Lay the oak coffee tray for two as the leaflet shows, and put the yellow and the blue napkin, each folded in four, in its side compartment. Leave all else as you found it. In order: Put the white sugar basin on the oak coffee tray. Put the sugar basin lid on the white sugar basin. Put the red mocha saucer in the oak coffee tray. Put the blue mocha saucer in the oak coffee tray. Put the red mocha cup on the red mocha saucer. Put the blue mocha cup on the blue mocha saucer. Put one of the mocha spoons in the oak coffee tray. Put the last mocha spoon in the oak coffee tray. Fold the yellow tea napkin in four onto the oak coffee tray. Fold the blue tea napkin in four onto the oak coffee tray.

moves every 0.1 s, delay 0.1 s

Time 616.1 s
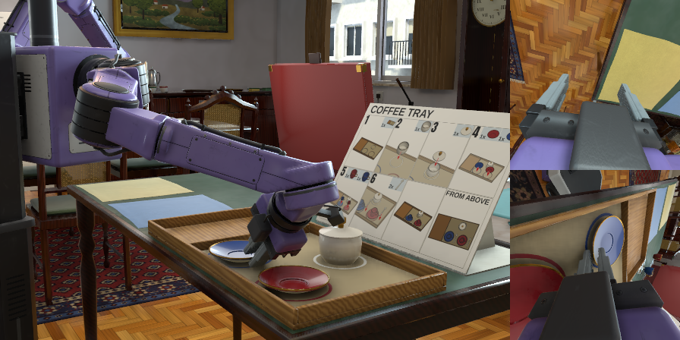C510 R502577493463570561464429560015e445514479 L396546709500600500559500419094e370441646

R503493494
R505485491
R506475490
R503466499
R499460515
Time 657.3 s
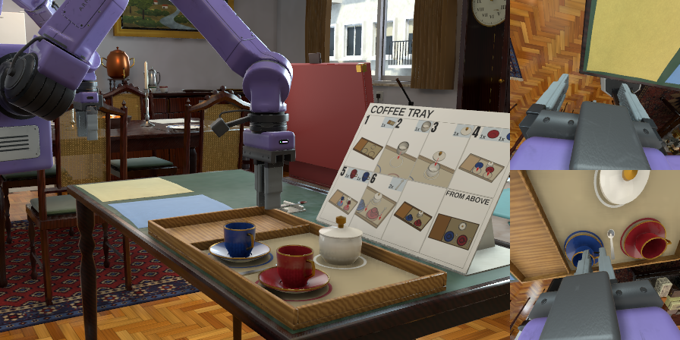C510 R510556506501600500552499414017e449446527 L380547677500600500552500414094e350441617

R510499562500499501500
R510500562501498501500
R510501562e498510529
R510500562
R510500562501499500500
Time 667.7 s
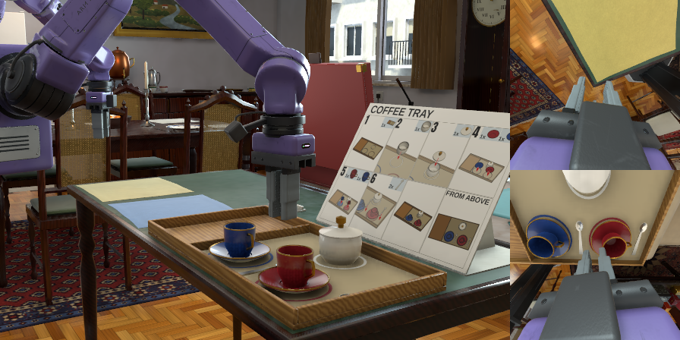C510 R511556484501600500572499431017e452447511 L390547682500600500483500401037e348444628

R471500557500487501500 L510500505500522499500
R471500557500486501500 L511501505500522499500
R471501557500486501500 L511502505500522500500
R471501557501487501500 L511505505501522500500
R471501557501487501500 L511508505501522500500
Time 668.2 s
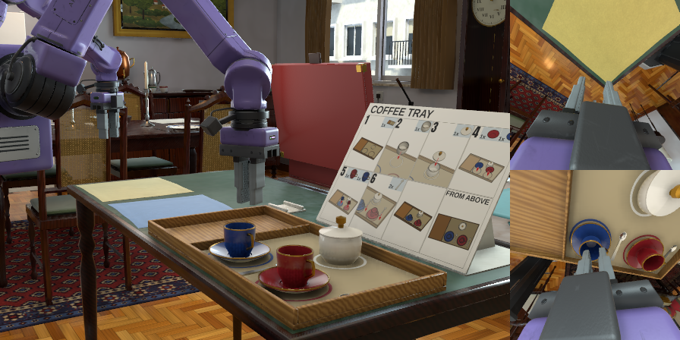C510 R498555510500600500585499448017e440440523 L395547684500600500449500414037e347446633

R471500557501487501500e476492524 L510513505500522500500
R471500557500487500500 L510518505500522500500
R471501558500487500500 L510529505500521500500
R471501558501486501500 L510538505500520499500e513521517
R471501557501486501500 L508543503500516499500e515523517
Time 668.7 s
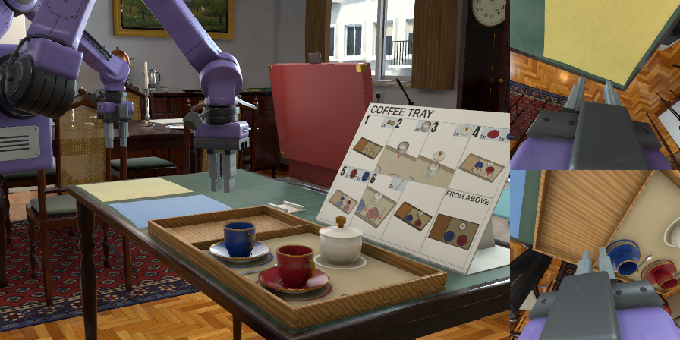C510 R484555536501600499594499467017e428437534 L400558686500600500422499437037e350453642

R471501557501487501500 L506541503501512499500
R471500557501487500500 L504534501501508500500
R470500558501487501500 L502524501
R470500558501487501500 L501513500500502500500
R471501557501486501500e483505518
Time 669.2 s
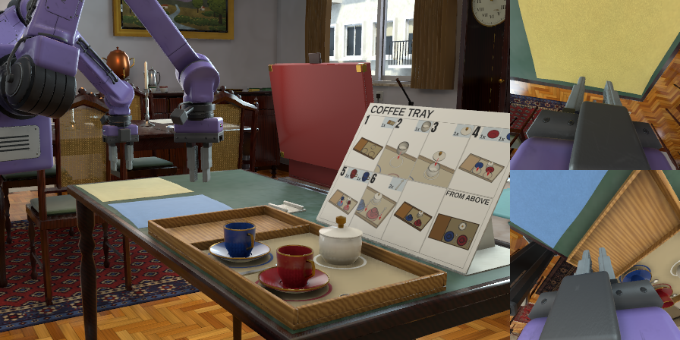C510 R471555562501600499599499487017e419438542 L402573687499600500415500447037e355461647

R471501557501486501500e488505515
R470501557501487501500e498504508
R470500558501487501500e506503506
R471500558501487501500e510504507
R471500558501486501500e514506509
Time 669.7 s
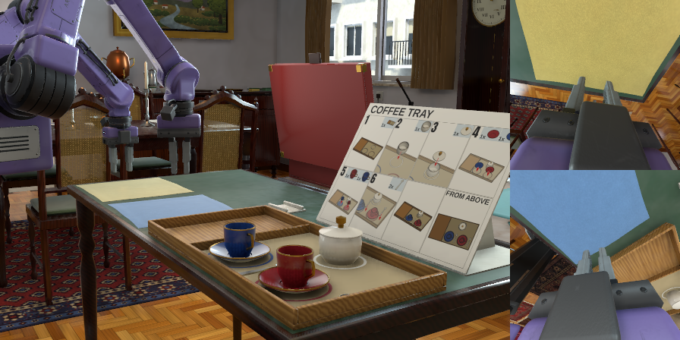C510 R457555588500600499600500509017e416440547 L402573687500600500415500448037e355461647

R470500558501487501500e517509511
R470500558501487500500e517512514
R470500558501487500500e514514519
R470500558501487501500e513517522
R470500557501487501500e513520524
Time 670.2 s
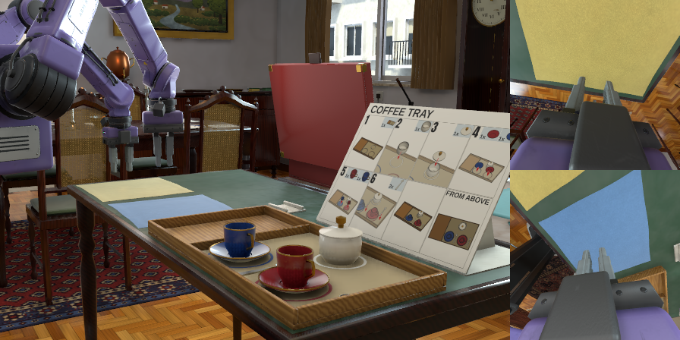C510 R444555615500600499595500530017e423446555 L402573687500600500415500447037e355461647

R471501557501487500500e513524526
R471504556501487500500e514529528
R473514553501488501500e517536530
R476525546501489501500e519542531
R482533534501492500500e518542526
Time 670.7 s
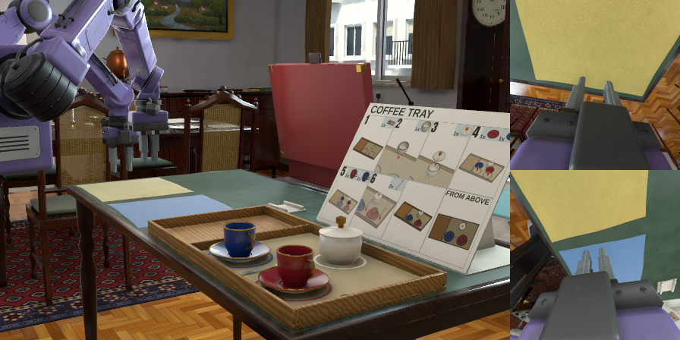C510 R431560639500600499588501548017e429461569 L402573687500600500415500447037e355461647

R488536523501495500500e513537520
R494531512501497500500e510528513
R497522506e509520507
R499512503e507510502
hold
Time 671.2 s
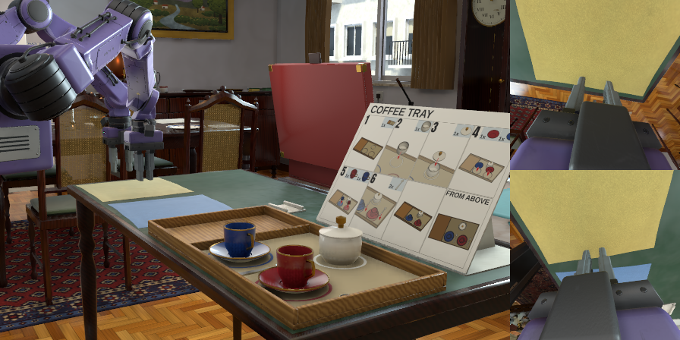C510 R428572646500600499585500553017e434473575 L402573687500600500415500448037e355461647

R500501501501500500500
R500500500
hold
R500500500500500500519 L500501500
R500506500500499500500 L500506500500499500500
R501512500 L499512500
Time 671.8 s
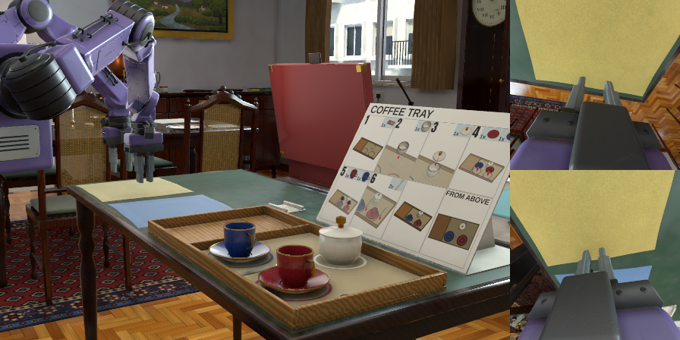C510 R427573646500600500585500553031e435474576 L402573687500600500415500447037e355462647

R501517500500499500500 L499517500500499500500
R501518500 L500518500
R500516500 L500516500
R500514500e505511502 L500513499
R500508500 L500508499
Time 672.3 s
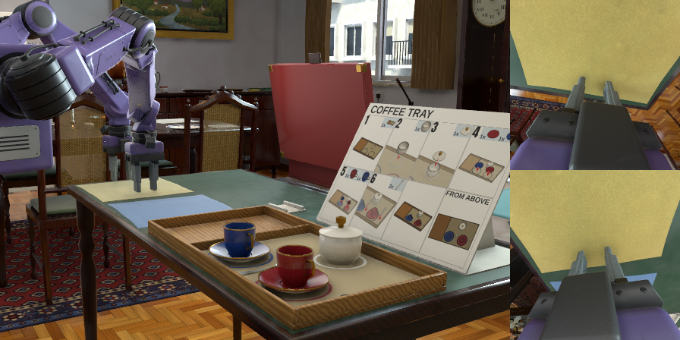C510 R428580646500600500584500554036e435478578 L402580687500600500416500446037e357466649

hold
hold
L500501500
hold
R500501500500500500497 L500501500500500500497
hold
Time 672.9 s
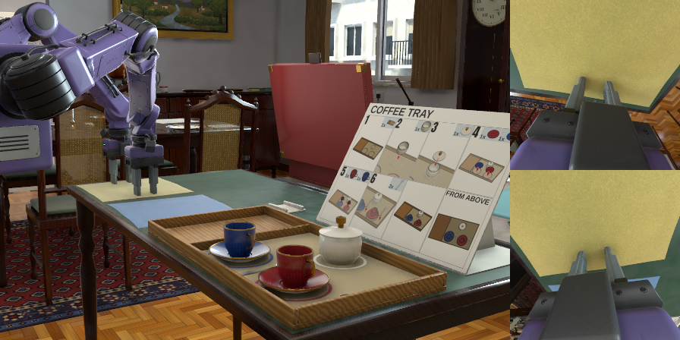C510 R428581646500600500584500554033e436479578 L402582687500600500415500447033e358466649

R500501500500500500497 L500501500500500500497
hold
R500501500500499500497 L500501500500499500497
hold
R501501500500500500497 L500501500500500500497
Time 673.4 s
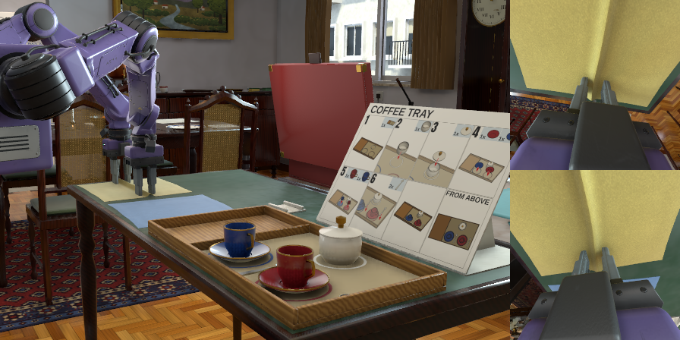C510 R428581646500600500584500554027e436479578 L402582687500600500416500446027e358466649

hold
R501501500500500500497 L500501500500500500497
hold
R500501500500500500497 L501501500500500500497
hold
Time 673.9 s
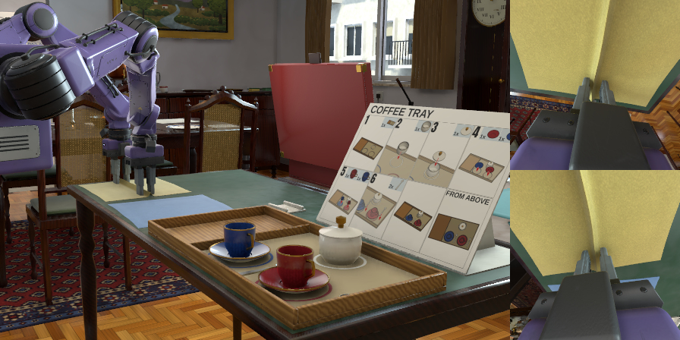C510 R428581646500600500584500554018e436479577 L401582687500600500416500446019e358466649

R500501500500500500497 L501501500500500500497
L500501500
R500501500500500500497 L500501500500500500497
hold
R500501500500500500497 L500501500500500500497
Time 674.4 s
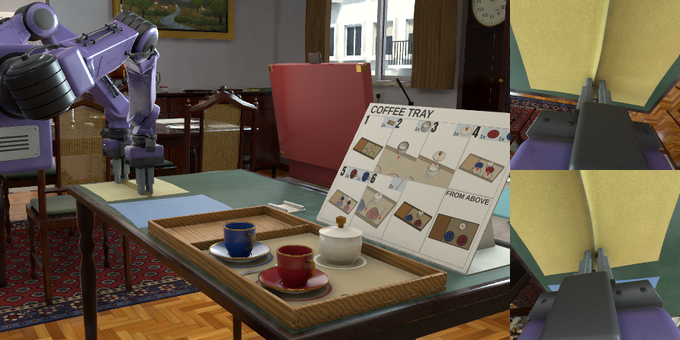C510 R428581646500600500584500554012e436479577 L402582687500600500416500446013e358466649

hold
R500501500500500500497 L500501500500500500497
hold
R500501500500500500497 L500501500500500500497
hold
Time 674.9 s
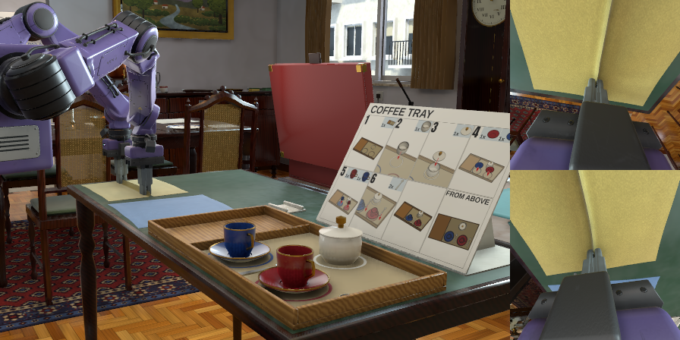C510 R428581646500600500584500554002e436479577 L402582687500600501416500446002e358466649

hold
R500501500500500500507 L500501500500500500507
hold
hold
hold
hold
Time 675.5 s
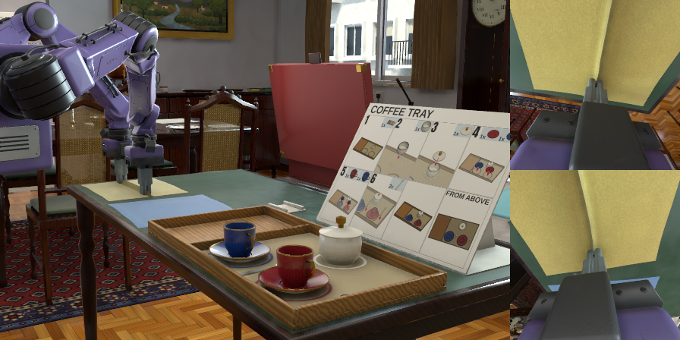C510 R428581646500600500584500554002e436479577 L402582687500600501416500446002e358466649

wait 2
R500493500 L500493500
R500483499 L500483500
R501468499 L501468500
R500458499 L500457499
R500451500 L500450499
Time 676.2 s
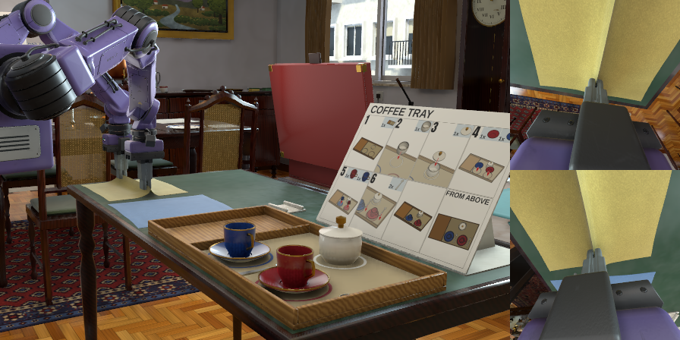C510 R428574646500600501584500554002e436473575 L402574687500600501416500446002e354460646

R499449499 L500449500
R500449499 L500449500499500500500
R501451500499501500500 L500451500499499500500
R503460499499504500500 L500459499499494501500
R505471499499508501500 L502471498499488501500
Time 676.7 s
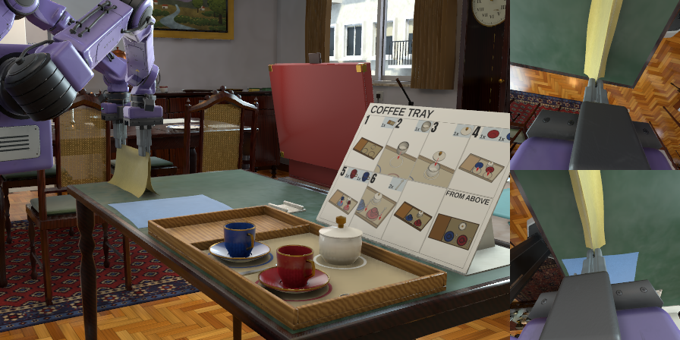C510 R428550646500600500585500553002e435463568 L402550687500600500416501446002e347450640

R507483498499510501500 L503483497499484502500
R509492499499511501500 L504492496499483502500
R508497499500511501500 L504497495498483502500e511501491
R507499500500512501500 L505499495498483502500
R506499500499512502500 L505499494498482502500
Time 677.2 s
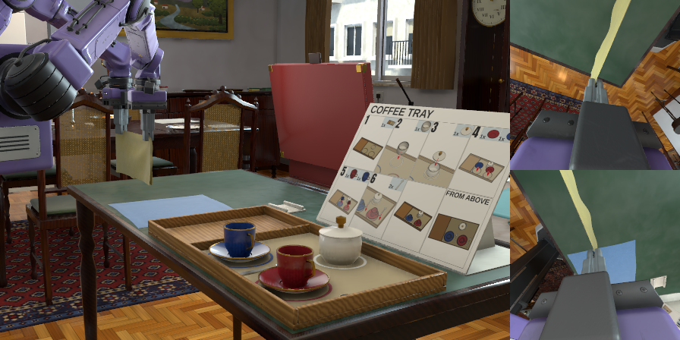C510 R431544646498600500592502539002e434461567 L403544685498600498433497426002e350449636

R506500500499512502500 L505500494497482502500
R506500501499511502500 L505500494497483502500
R506500502500511502500 L505501493496483502500
R505500502500511502500 L506500492496483502500
R504500502500512502500 L506500492496483501500
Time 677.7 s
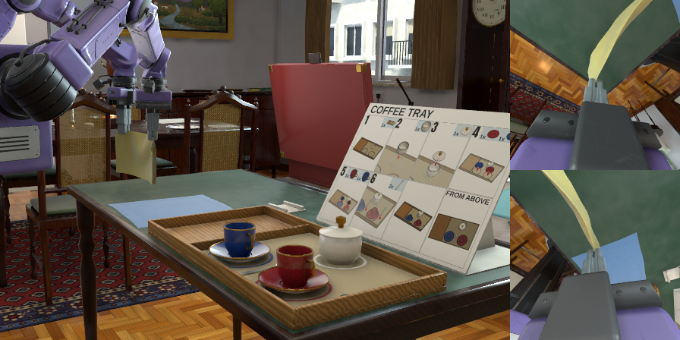C510 R434544646495600499598505520002e435462567 L406544682496600492457491410002e354451635

R503500502500511503500 L507500492496483501500
R503500502500511503500 L507500492495483501500
R504500503500511503500e505504501 L507500492495483501500
R504500503500512503500e505504501 L508500491495483501500
R503500504500511503500 L508500491495483501500
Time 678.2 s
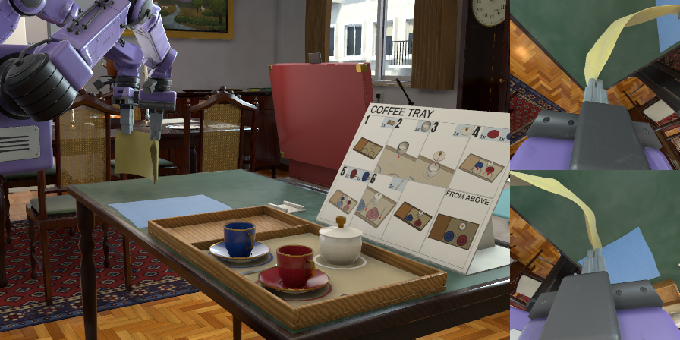C510 R436544647491600500600509502002e436463568 L409544679497599484483484403002e356453635

R502500503500511503500 L508500490495484500500
R501500503500511503500 L508500491494484500500
R501500504501511503500 L509500490494483500500
R501500504501511503500 L510500490494483499500
R502500504501511503500 L510500490494483499500
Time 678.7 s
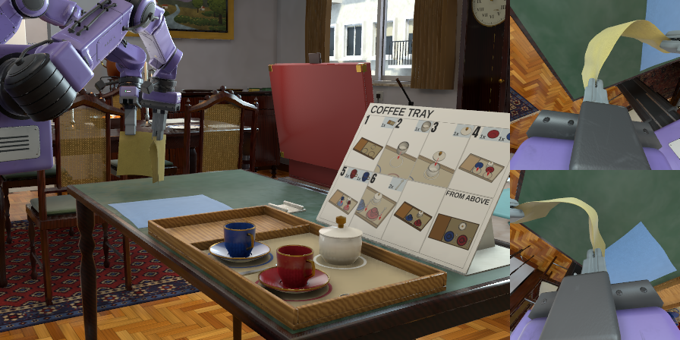C510 R436544649486599503598514484002e437464568 L413544674502597475510475404002e357454636

R501499504501511503500 L510500490494484498500
R500499505501511503500 L510499490494484498500
R499499505501511503500 L510499490494483498500
R500500505501511503500 L510499490494483498500
R500500504502511504500 L511500490494484497500e500498497
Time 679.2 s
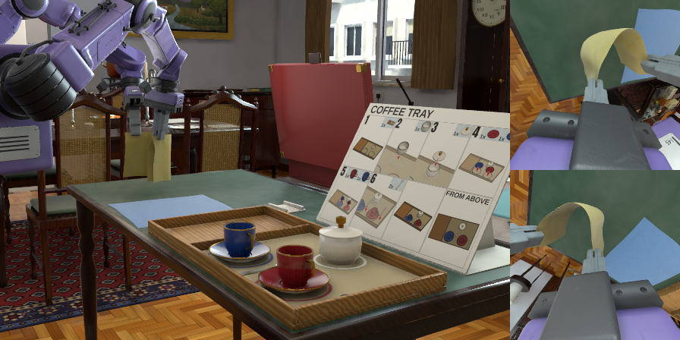C510 R437544651482598507592519467002e437465568 L418544670513594468535466413002e356453636

R500500504502511504500 L511500490494484497500e500497497
R499500504502511504500 L512500490494484497500e498497497
R499500504502511503500 L512500490494483496500
R498500505502511503500 L511500490495483496500
R498499505502510503500 L511499491495484495500
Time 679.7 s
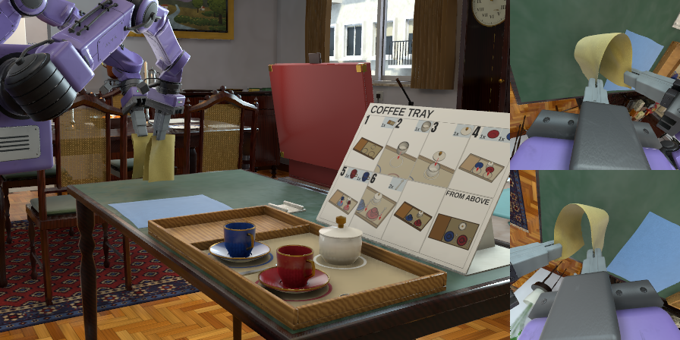C510 R436544654478597513584526452002e438464567 L423544665527590465554456428002e355452635

R497499504502510503500 L511499491495485495500
R498500503502509503500 L511500491495487496500
R498500502502507502500 L508500493497490497500
R499500502501505501500 L506499496498493498500
L503500498499496498500
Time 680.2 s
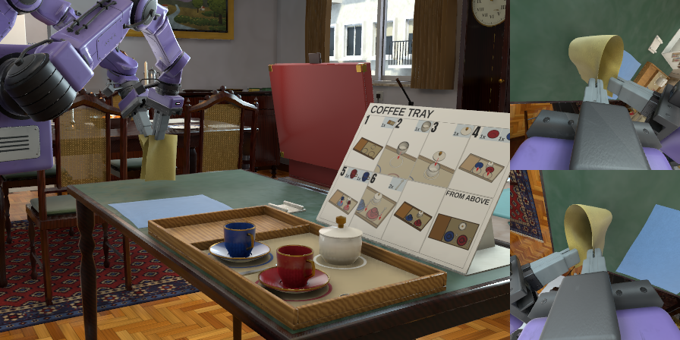C510 R435544655476595519575531441002e438463567 L428544661539585466565448444002e354450634

L501500499
hold
hold
hold
hold
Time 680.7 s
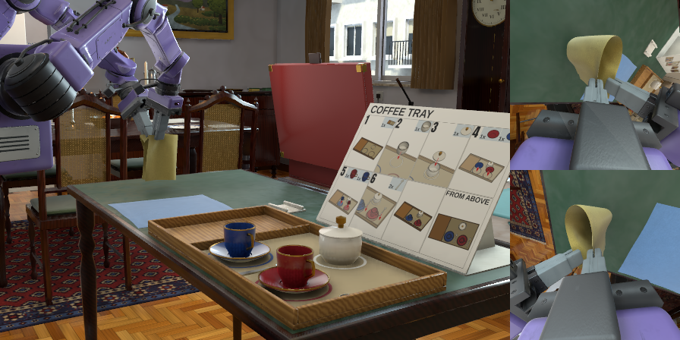C510 R435544656476595520574531440002e438463567 L428544661541585466565447446002e353450634

hold
hold
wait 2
B500500499
B500500493
B500500481
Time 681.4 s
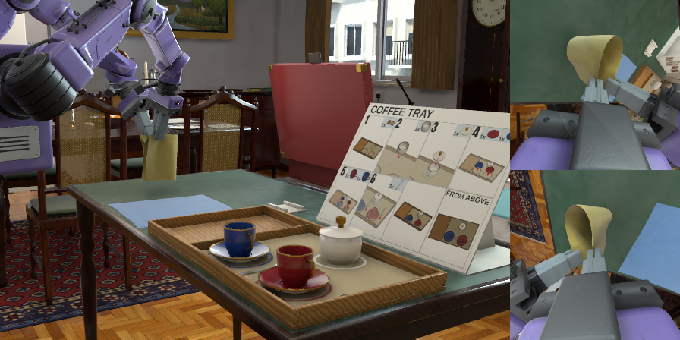C510 R436544655477595520574531439002e438463566 L429544661541585466565447446002e354450634

L501500499 B500500467
R502500498 L502500498 B500500454
B500500443
R502499498 L502499498 B500500435
B500500429
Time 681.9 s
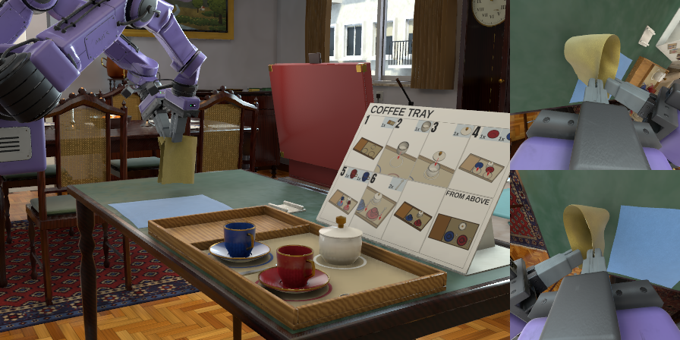C510 R454544638480595524562531427002e440463550 L449544645535585459555447435002e369450632

B500500425
L500500499 B500500424
B500500425
B500500429
B500500435
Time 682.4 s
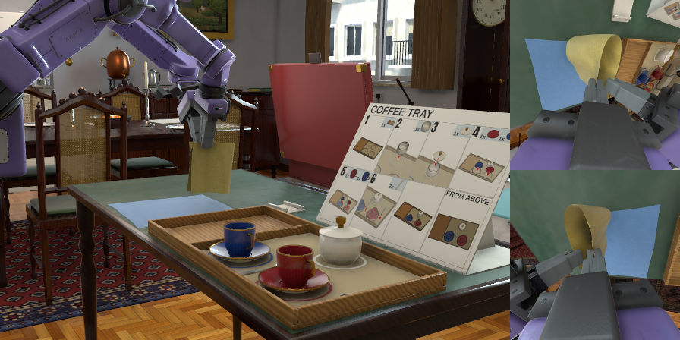C510 R476544606488595528539531413002e438463526 L472544614522585452535447423002e393450624

B499500445
L499500501 B499500456
R499500501 B500500468
R499500502 L499499502 B500500481
L500500502
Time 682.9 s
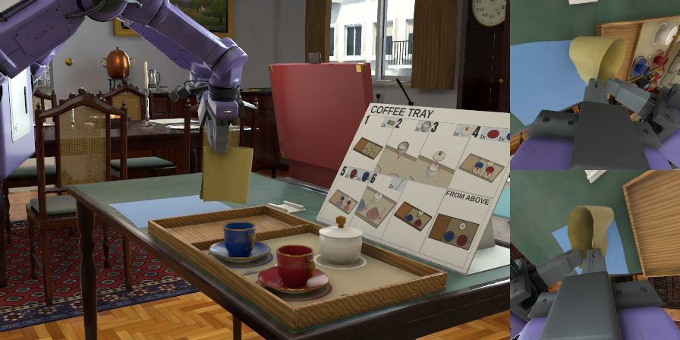C510 R483544587492595530526531408002e434463513 L481544595515585449523447418002e404450617

R499500502 L499500502
hold
hold
hold
hold
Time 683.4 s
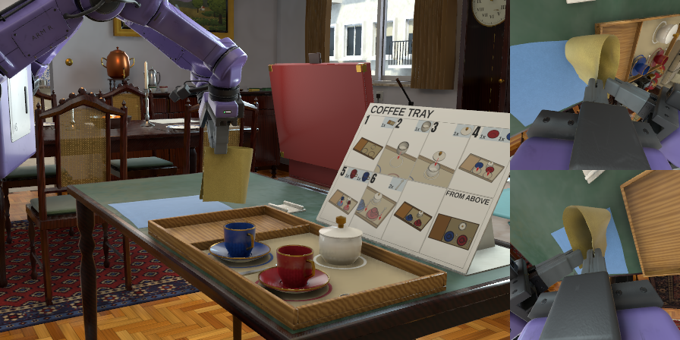C510 R483544587492595530526531408002e434463513 L480544595515585449523447419002e403450617

hold
hold
hold
hold
hold
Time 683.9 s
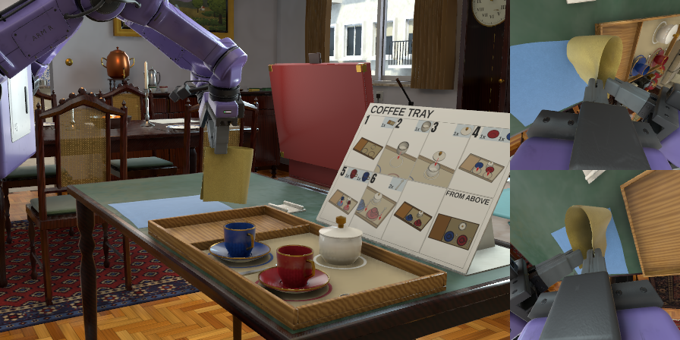C510 R483544587492595530526531408002e434463513 L480544595515585449523447419002e403450617

hold
hold
hold
hold
hold
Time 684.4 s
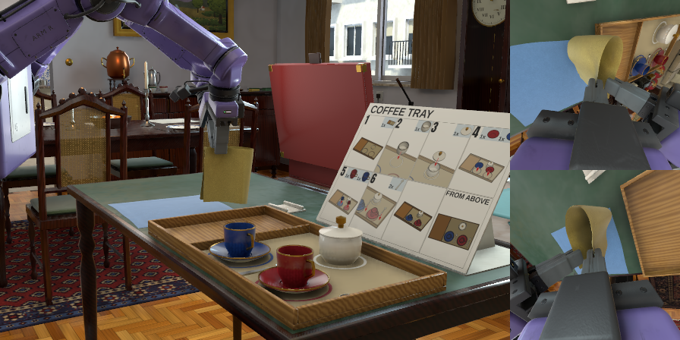C510 R483544587492595530526531408002e434463513 L480544595515585449523447419002e403450617

hold
hold
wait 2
R504501495500497500500 L503501495500497500500
R508503489500494500500 L507503488500494500500
R515507478500491500500 L512507477500491500500
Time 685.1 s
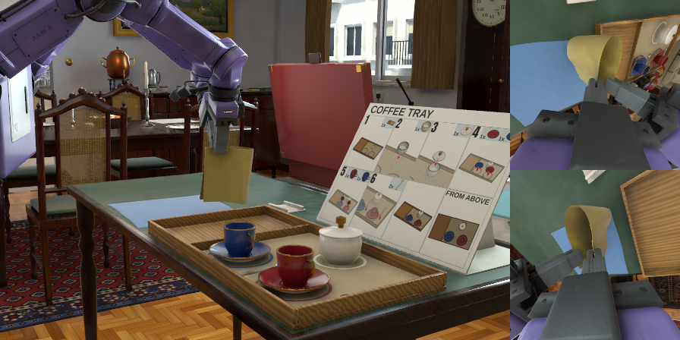C510 R483544586491595529528530409002e435464512 L481544595516585449525447419002e404450616

R520510469500490500500 L517509468500489500500
R521513463500492500500 L518510463500491500500
R519515463500495500500 L517509462
R516517465 L515511465
R514519468 L514512468
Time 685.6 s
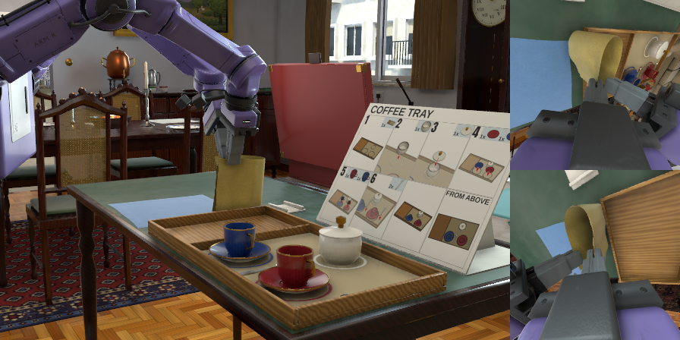C510 R492549572488595529539531413002e440468503 L489549579521585451535447423002e409455607

R513522470 L513515470e514516490
R512524472 L513517471e514517495
R512526473 L512517473e514518497
R512526474 L511517474e513519497
R511525475 L510516475e513519498
